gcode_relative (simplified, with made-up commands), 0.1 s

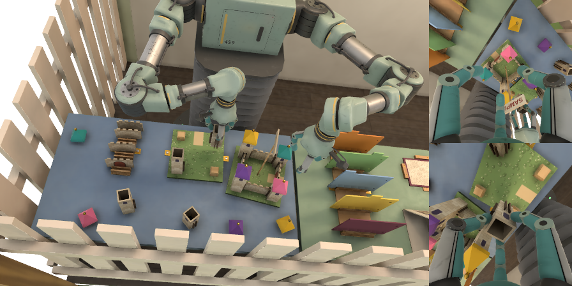R 361 -49 159, 12 -1 -99, -99 2 -12, 39, tips 0 -26 146, 25 14 146, -25 14 146. L 505 198 288, 0 0 -100, 92 -39 0, 68, tips 0 42 147, 36 -21 147, -36 -21 147. Base. Camera 952 -149 1129, -49 8 -87, -4 99 11

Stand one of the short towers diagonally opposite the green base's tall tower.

T1 G91 G1 X-7.3 Y1.6 Z-7.2 A0.0 B0.0 C0.0 S24.8
T2 G91 G1 X0.0 Y0.0 Z0.0 A0.0 B0.0 C0.0 S68.9
